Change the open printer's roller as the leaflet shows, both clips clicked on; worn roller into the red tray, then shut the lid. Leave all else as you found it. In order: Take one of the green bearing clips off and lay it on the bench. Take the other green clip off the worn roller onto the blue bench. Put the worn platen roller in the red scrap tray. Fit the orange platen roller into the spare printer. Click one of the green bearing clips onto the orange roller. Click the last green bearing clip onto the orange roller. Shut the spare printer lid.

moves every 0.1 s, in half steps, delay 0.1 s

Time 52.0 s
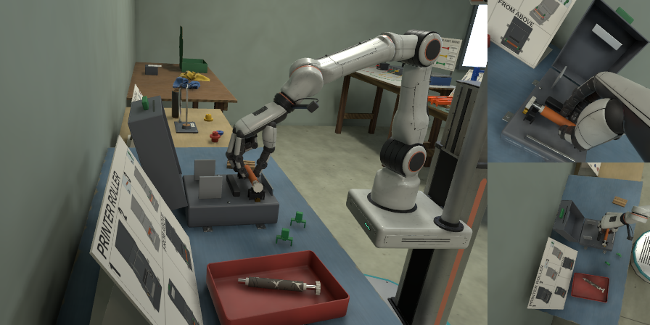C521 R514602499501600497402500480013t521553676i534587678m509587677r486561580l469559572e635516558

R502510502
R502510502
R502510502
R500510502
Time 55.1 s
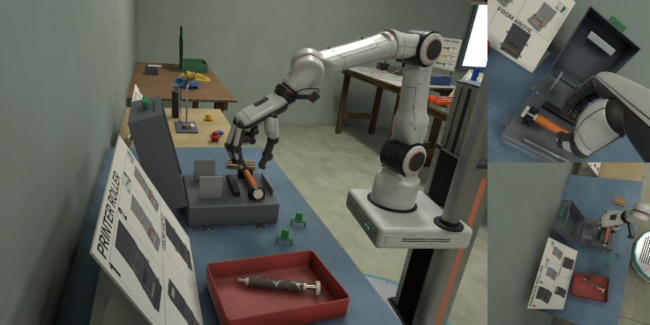C521 R514595499501600497402500480035t522538677i534594678m509594678r486558593l470556583e636516558

Rl500500501
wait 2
Rt500499500i500503501m500499499
Rt499488502i498516503m499488492
Rt499469503i496532503m498470466
Rt500455500i492539500m499470444
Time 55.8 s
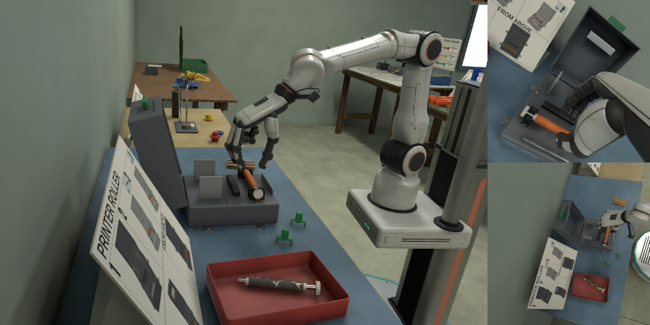C521 R514595499501600497402500480039t521535677i533600680m509590675r486558593l470556584e636516558

Rt501462497i491534496m501484445
Rt501477496i493521495m502498467
Ri496509497m501501487
Rm500501495
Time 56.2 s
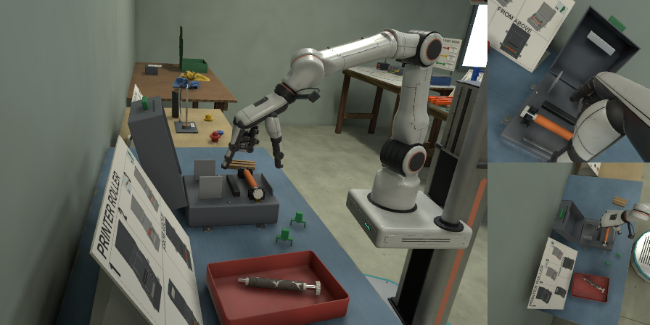C521 R514595499500600497402500480094t521488676i523645678m509561610r486558593l470556584e636516558

hold
R504498501500502502500t500505501i500495501m500500499
R510498498497508504500t500510501i500490501
R519496495493516507500t500514501i500488501
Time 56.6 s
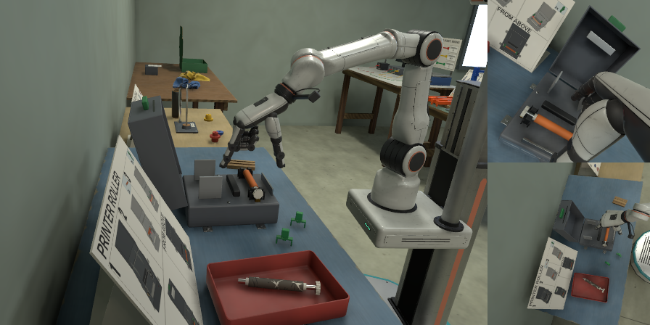C521 R514595499500600497402499481096t522486676i522645677m509562605r486558593l470556584e637516559

R526496492490524511500t500513500i500490499
R530496490488528510500t499512500i499490500
R532496489488530510500t499512500i499489500
R532498487488532512500t500513500i500488500
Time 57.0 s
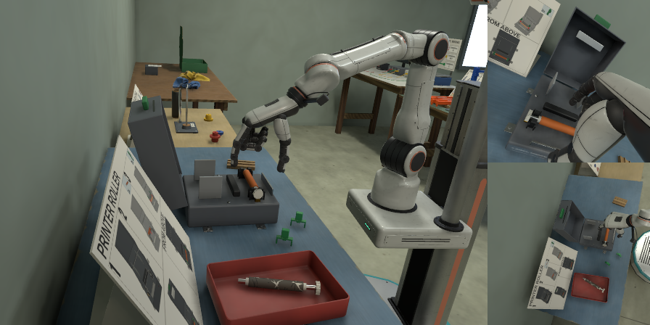C521 R518595497492599490400492497071t522504677i521630678m509562605r486558593l470556584e643516561

R532502487488532512500t500511500i500490500
R534506487488532510500t500510500i500489500
R532508487488532510500t500510500i500488500
R532506487488534510500t500509500i500488500
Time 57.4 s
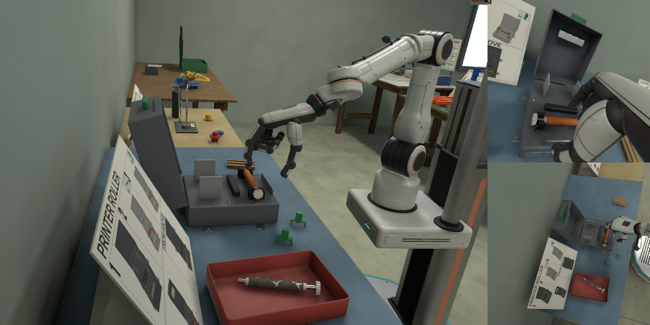C521 R524595494480597484404484523049t521518677i521615678m509562605r486558593l470556584e648516565

R532508487488532510500t500509500i500488500
R530510486488532510500t500509500i500494500
R530514486488532510500t500499500
R531514485488532510500t501505499i501491498m500500499r500500499l500500499
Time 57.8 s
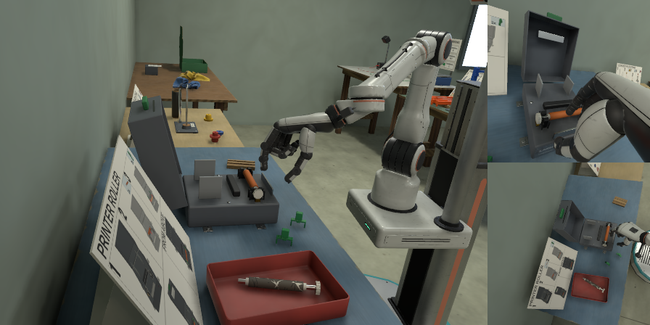C521 R531596490466592481415479548030t521530677i521601678m509562605r486558593l470556584e647516566

R533514485488532510500t500502500i500497500m500500501r500499501l501500500
R533514485488532510500t500505499i500495499m500501500r500499500
R530516486488534510500t501513498i501488498m500500497r500500497l500500497
R530516486489534508500t500501500i500499500m500501500r499500500l500500501
